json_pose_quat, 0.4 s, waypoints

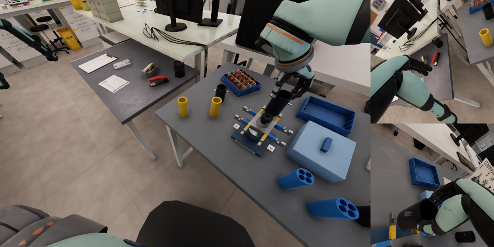R 537 -176 171, -3 -1 -100, 31 -95 0, 38, tips 13 14 104, 17 65 105, 3 64 105. L 320 389 323, 0 0 -100, -100 0 0, 81, tips 13 10 103, 18 -89 104, 3 -90 105. Base. Camera 178 24 438, 56 20 -80, 26 -96 -5
{"right": {"position": [0.537, -0.176, 0.171], "rotation": [0.004, 0.988, 0.156, -0.014], "gripper": 0.038, "thumb": [0.013, 0.014, 0.104], "index": [0.017, 0.065, 0.105], "middle": [0.003, 0.064, 0.105]}, "left": {"position": [0.320, 0.389, 0.323], "rotation": [0.001, 0.707, -0.707, 0.000], "gripper": 0.081, "thumb": [0.013, 0.010, 0.103], "index": [0.018, -0.089, 0.104], "middle": [0.003, -0.090, 0.105]}, "base": [0.000, 0.000, 0.000]}

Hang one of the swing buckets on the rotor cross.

{"right": {"position": [0.537, -0.177, 0.139], "rotation": [0.005, 0.987, 0.160, -0.014], "gripper": 0.024, "thumb": [0.014, 0.031, 0.101], "index": [0.017, 0.053, 0.103], "middle": [0.004, 0.058, 0.104]}, "left": {"rotation": [0.002, 0.707, -0.707, 0.000]}}
